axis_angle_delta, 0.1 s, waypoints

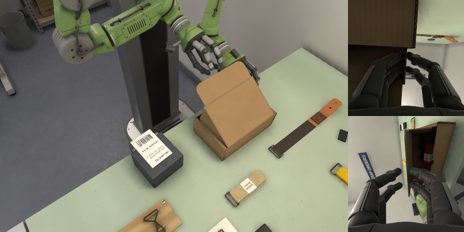R 322 -26 205, 91 8 -40, -41 4 -91, 17, tips 19 -16 146, 18 17 146, -18 17 146, -18 -16 146. L 411 85 112, 95 0 -30, -1 100 -3, 0, tips 18 6 146, 18 -7 146, -18 -8 146, -18 5 146. Base. Camera 741 -480 785, -47 34 -81, 60 80 -1

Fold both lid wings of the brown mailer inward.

right position: 1.7 0.6 -0.5; rotation: -0.91 -0.11 0.40 2.7; gripper: 1.7; thumb: 0.0 0.0 0.0; index: 0.0 0.0 0.0; middle: 0.0 0.0 0.0
left position: 0.1 0.0 -0.1; rotation: -0.96 0.04 0.28 0.1; thumb: 0.0 -1.3 -0.7; index: 0.0 1.6 -0.7; middle: 0.0 1.8 -0.9; ring: 0.0 -1.7 -0.9
base: 0.1 0.1 0.0
